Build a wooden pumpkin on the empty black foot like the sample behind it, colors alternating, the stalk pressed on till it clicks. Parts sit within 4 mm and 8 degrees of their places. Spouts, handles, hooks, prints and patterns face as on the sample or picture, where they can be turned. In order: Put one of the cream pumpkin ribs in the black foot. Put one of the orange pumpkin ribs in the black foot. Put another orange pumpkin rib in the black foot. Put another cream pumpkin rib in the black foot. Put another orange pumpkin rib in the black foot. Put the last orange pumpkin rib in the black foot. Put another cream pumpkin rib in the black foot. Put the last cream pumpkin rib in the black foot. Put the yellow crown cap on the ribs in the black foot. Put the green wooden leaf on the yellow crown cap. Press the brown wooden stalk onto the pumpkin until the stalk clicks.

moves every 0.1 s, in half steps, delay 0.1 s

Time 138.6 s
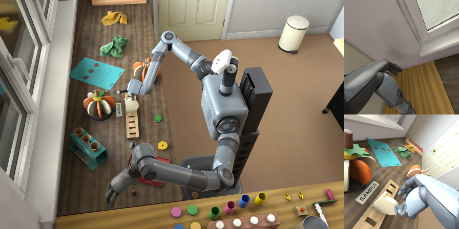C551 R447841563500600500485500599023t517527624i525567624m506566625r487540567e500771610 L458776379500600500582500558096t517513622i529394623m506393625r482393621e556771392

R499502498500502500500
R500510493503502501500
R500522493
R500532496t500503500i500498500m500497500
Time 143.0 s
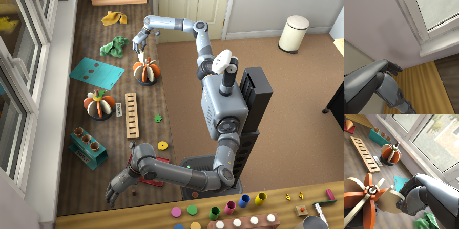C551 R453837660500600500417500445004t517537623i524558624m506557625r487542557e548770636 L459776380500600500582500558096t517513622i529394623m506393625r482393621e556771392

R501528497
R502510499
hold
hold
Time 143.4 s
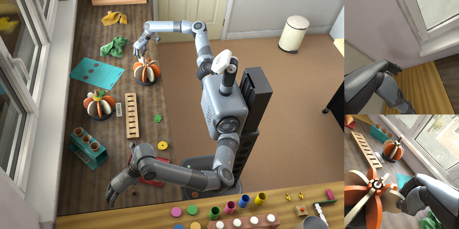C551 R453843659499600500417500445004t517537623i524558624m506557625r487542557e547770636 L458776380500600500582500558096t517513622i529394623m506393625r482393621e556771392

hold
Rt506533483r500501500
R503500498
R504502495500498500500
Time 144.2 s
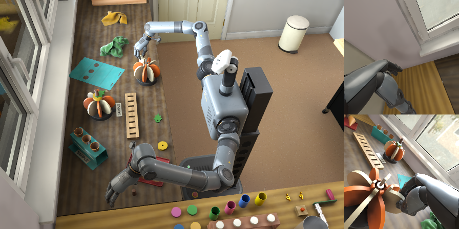C551 R455844658499600500418499443004t517537623i524558624m506557624r486543557e548770636 L458776380500600500582500558096t517513622i529394623m506393625r482393621e556771392

R505504492
R504506495500498500500
R503508498
R502508499
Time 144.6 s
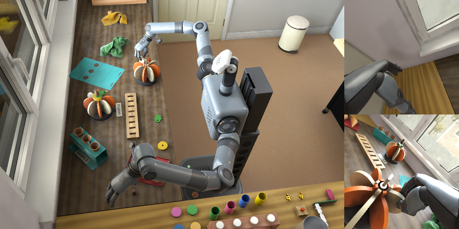C551 R456846657499600499419498442004t517537623i524558624m506557624r486543557e549770637 L458776380500600500582500558096t517513622i529394623m506393625r482393621e556771392

R500510500
R500510500
R500510500
R500508500
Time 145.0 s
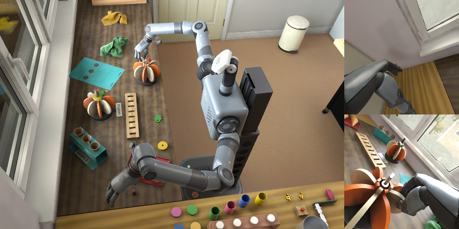C551 R456848657499600499419499442004t517537623i524558624m506557625r486543557e548770636 L458776380500600500582500558096t517513622i529394623m506393625r482393621e556771392

R500508500
R500510500
R500510500
R500506500
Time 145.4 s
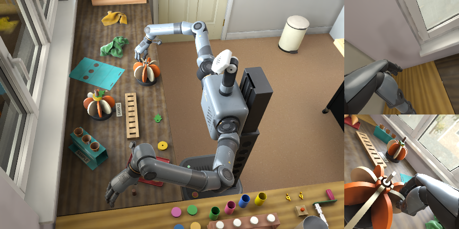C551 R455850657499600499419498442004t517537623i524558624m506557624r486543557e547770636 L459776380500600500582500558096t517513622i529394623m506393625r482393621e556771392

hold
R500506500
hold
R500506500500500500500
Rt504525489i499486494m500486493
Rt501509497i500495498m500495498
R500504500t500499500i500501500m500501500
Rt500499500i500501500
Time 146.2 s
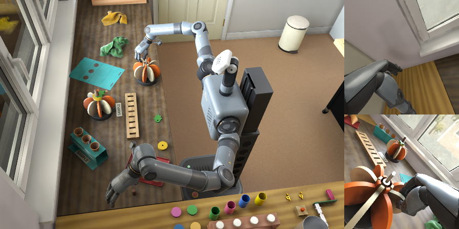C551 R455850657498600499418498442005t517536623i525558624m506557625r486543557e547770636 L459776379500600500582500558096t517513622i529394623m506393625r482393621e556771392

Rt500499500i500502500m500502500
Rt500499500i500502500m500502500
Rt500495500i501506500m500506500r500499501
Rt500494500r500499505
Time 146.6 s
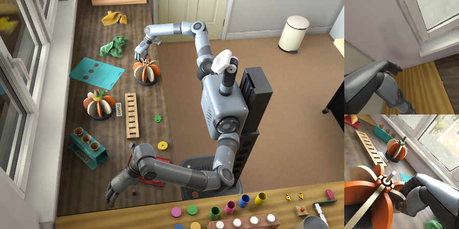C551 R455851657498600499418498442010t517534623i525561624m506560625r486543557e547770636 L458776380500600500582500558096t517513622i529394623m506393625r482393621e556771392

Ri500503500r500497507
Rt500498500r500498507
R500492500
R502480499t500499500m500501500r500500503
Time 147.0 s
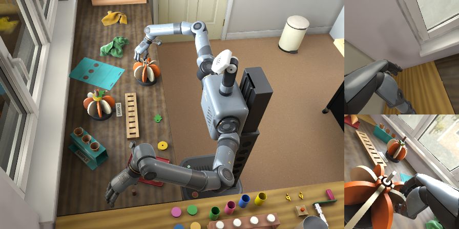C551 R455850657498600499418498442020t517528623i525565624m506565625r487540564e547770636 L458776380500600500582500558096t517513622i529394623m506393625r482393621e556771392

R503456501
R503432501t500498500i500502500m500502500e528506504
R503414498500498500500e528508504
R502402496t500498500i500502500
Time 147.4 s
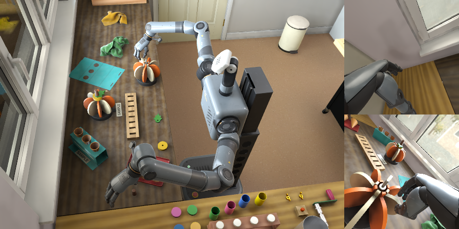C551 R456836656498600499419498442023t517527623i525567624m506567625r487540567e552771637 L459776380500600500582500558096t517513622i529394623m506393625r482393621e556771392

R507416477500494500500t500498500i500502500m500502499
R514440454500486500500
R520470426502478499500t500497500i500503500m500503500
R525494404502472499500
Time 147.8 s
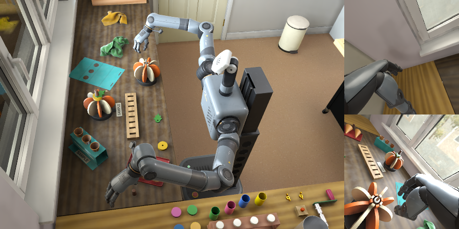C551 R457823649498600499423498436027t517525623i525569624m506568624r487540567e559772637 L458776380500600500582500558096t517513622i529394623m506393625r482393621e556771392

R529506395499470498500t500497500i500503500m500503500
R528508390499468498500m500502500e522510501
R528510390500468500500t500497500i500503500m500503500e514508500
R528510393500468500500i500502500e512506500
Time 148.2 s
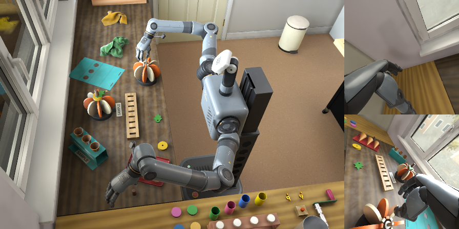C551 R463824626498600500440499420033t517522623i526572624m506572624r487540567e564773637 L458776380500600500582500558096t517513622i529394623m506393625r482393621e556771392

R529512395499470498500t500497500i500503500m500503500e503504501
R528516393499470498500e496498500
R528522393499468498500t500497500i500503500m500503500e487498501
R527526396499468498500i500501500
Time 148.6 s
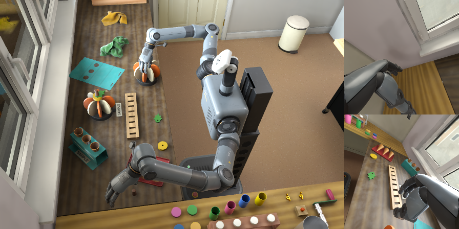C551 R469827602499600500461500408039t516519623i526575624m506575624r487540567e563774637 L459776380500600500582500558096t517513622i529394623m506393625r482393621e556771391

R527526396500468500500t500496500i500503500m500503500
R529528395500470500500t500498500i500501500m500501500
R528528393498470501500t500497500i500503500m500503500
R526528394497468499500m500502500
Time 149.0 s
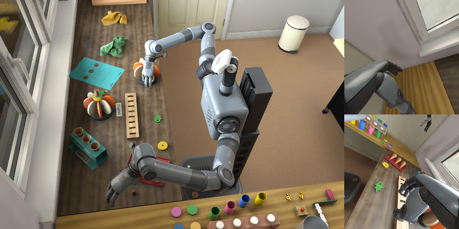C551 R475833579499600500484500401045t516516623i526577624m506578624r487540567e555771637 L458776380500600500582500558096t517513622i529394623m506393625r482393621e556771391

R527526396499468498500t500496500i500504500m500503500
R527526396500470500500t500498500i500501500m500501500
R527528396500470500500t500497500i500503500m500503500
R527530396500470500500t500499500i500501500m500501500
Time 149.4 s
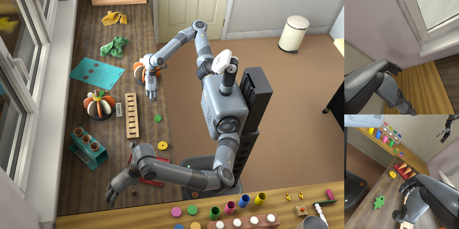C551 R481839555500600500508500400051t516513623i527580624m506580624r487540567e538766633 L458776380500600500582500558096t517513622i529394623m506393625r482393621e556771391

R527534396498470501500t501496500i500504500m500504500e400480454
R527540399498468501500t501499500i500501500m500501500e399480443
R525542400498468501500t500496500i500504500m500504500e397488432
R527542399497470499500t500499500i500501500m500501500e399496421
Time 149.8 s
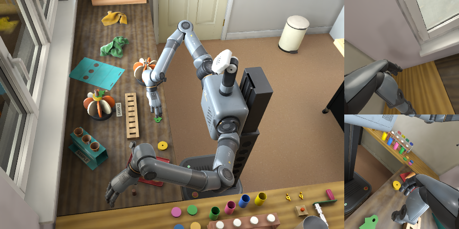C551 R488848530500600501535501406057t517510623i527584625m506584624r487540567e515762621 L458776380500600500582500558096t517513622i529394623m506393625r482393621e556771392

R527542399497470499500t500496500i500504500m500504500e406506413
R525542400498470501500t500499500i500501500m500501500e413516406
R524544405498472501500t500496500i500504500m500504500e424524404
R521548412498474501500t500499500i500501500m500501500e435532404
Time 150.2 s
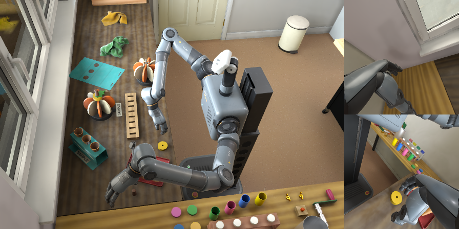C551 R493858508500600501556500417063t517507623i527587625m506587624r487540567e495765600 L458776379500600500582500558096t517513622i529394623m506393625r482393621e556771392

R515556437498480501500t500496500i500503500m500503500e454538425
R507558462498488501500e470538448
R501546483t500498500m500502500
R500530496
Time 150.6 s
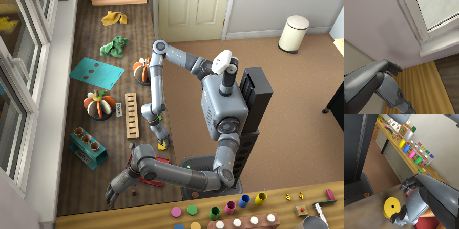C551 R495870498500600501564501423069t517504623i527589625m506589624r487540567e488773587 L458776379500600500582500558096t517513622i529394623m506393625r482393621e556771392

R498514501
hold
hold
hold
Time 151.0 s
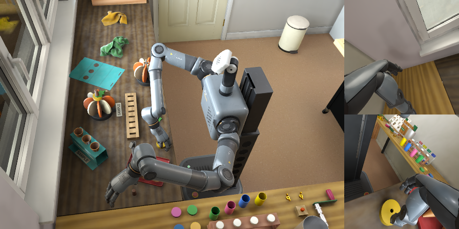C551 R495872498500600500564500423069t517504623i527589625m506590624r487540567e487774587 L458776380500600500582500558096t517513622i529394623m506393625r482393621e556771392

hold
R498502501
R497504502
R496504505
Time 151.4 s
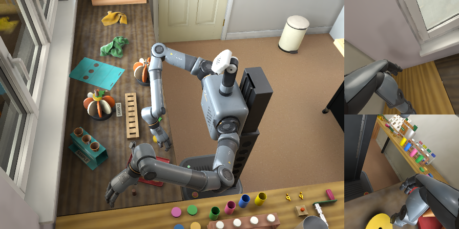C551 R495872498500600500564500423069t517504623i527589625m506590624r487540567e487774587 L458776380500600500582500558096t517513622i529394623m506393625r482393621e556771392

R494504506
R494506506
R495508508
R495508508
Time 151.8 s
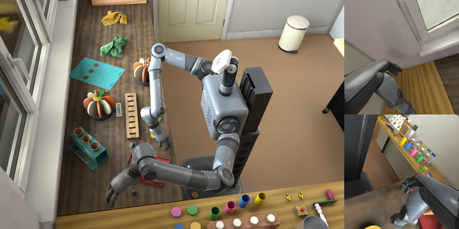C551 R494873500500600500564500423069t517504623i527589625m506590624r487540567e487775588 L458776380500600500582500558096t517513622i529394623m506393625r482393621e556771392

R494508506
R496508505
R498508501
R500510500
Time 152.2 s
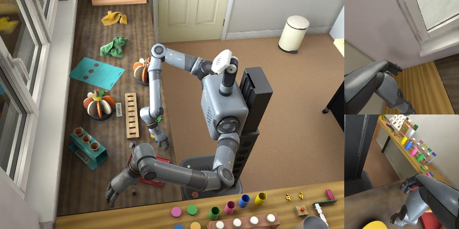C551 R493875501500600500564500423069t517504623i527589625m506590624r487540567e487777589 L458776380500600500582500558096t517513622i529394623m506393625r482393621e556771392

R500510500
R500510500
R500512500
R500512500
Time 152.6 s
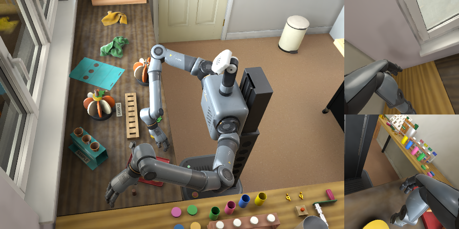C551 R493877501500600500564500423069t517504623i527589625m506590624r487540567e487778588 L458776380500600500582500558096t517513622i529394623m506393625r482393621e556771392

R500510500
R500508500
R501508502
R501500502
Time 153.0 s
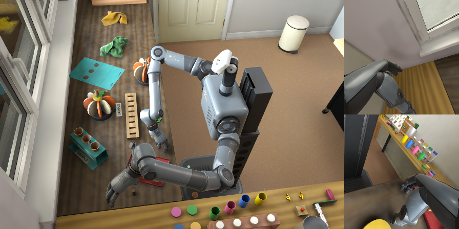C551 R493879501499600501564501423070t517503623i527589625m506590624r487540567e486779587 L459776380500600500582500558096t517513622i529394623m506393625r482393621e556771392

hold
hold
hold
hold
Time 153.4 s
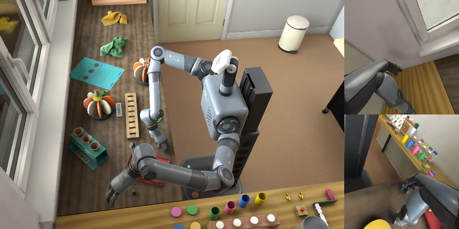C551 R493879501500600500564501423069t517504623i527589625m506590624r487540567e487779588 L459776380500600500582500558096t517513622i529394623m506393625r482393621e556771392

R500500500
Rt500506500i499495500m500495500
R500498500
Rt500506500i499495500m500495500
Rt500505500i500495500m500495500
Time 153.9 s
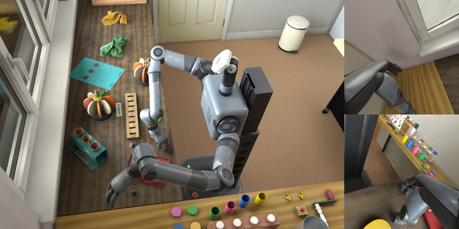C551 R493879501500600500564501423059t517509623i527585625m506585624r487540567e487779588 L458776380500600500582500558096t517513622i529394623m506393625r482393621e556771392

Rt500505500i500495500m500495500
Rt500505500i500495500m500495500
Rt500504500i500495500m500495500
Rt500504500i500495500m500495500
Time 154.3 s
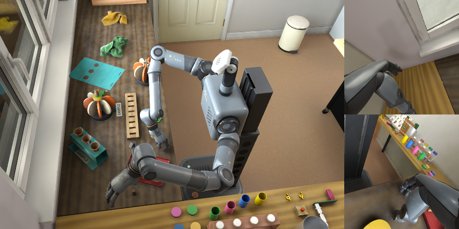C551 R493879501500600500564500423047t517514623i526578625m506579624r487540567e487779588 L458776380500600500582500558096t517513622i529394623m506393625r482393621e556771392

Rt500504500i500495500m500495500
Rt500504500i500495500m500495500
Rt500504500i500495500m500495500
Rt500504500i500495500m500495500
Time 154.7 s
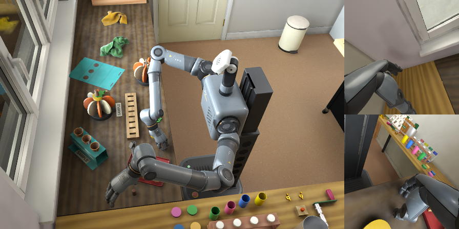C551 R493879501500600500564500423036t517519623i526572625m506572624r487540567e487779588 L458776380500600500582500558096t517513622i529394623m506393625r482393621e556771392

Rt500504500i500495500m500495500
Rt500504500i500495500m500495500
Rt500504500i500495500m500495500
Rt500495500i501509500m500508500
